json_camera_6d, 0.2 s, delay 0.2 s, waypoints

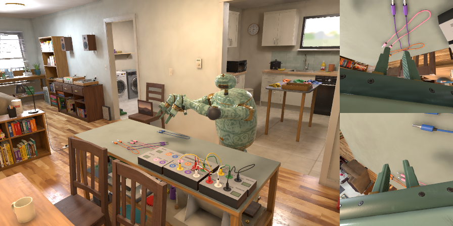R -97 32 2014, -60 74 29, 75 65 -9, 27. L -24 65 1777, -54 79 28, -11 27 -96, 27. Base. Camera 758, -3 -96 -28
{"right": {"position": [-0.097, 0.032, 2.014], "rotation": [0.260, -0.166, 0.951, 0.754, 0.650, -0.093], "gripper": 0.027}, "left": {"position": [-0.024, 0.065, 1.777], "rotation": [0.834, 0.548, 0.063, -0.107, 0.271, -0.957], "gripper": 0.027}, "base": [0.000, 0.000, 0.000]}

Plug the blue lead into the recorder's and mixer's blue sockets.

{"right": {"position": [-0.077, 0.049, 2.024], "rotation": [0.074, -0.407, 0.910, 0.781, 0.591, 0.200], "gripper": 0.027}, "left": {"position": [-0.024, 0.065, 1.777], "rotation": [0.835, 0.546, 0.066, -0.106, 0.277, -0.955], "gripper": 0.027}, "base": [0.000, 0.000, -0.001]}
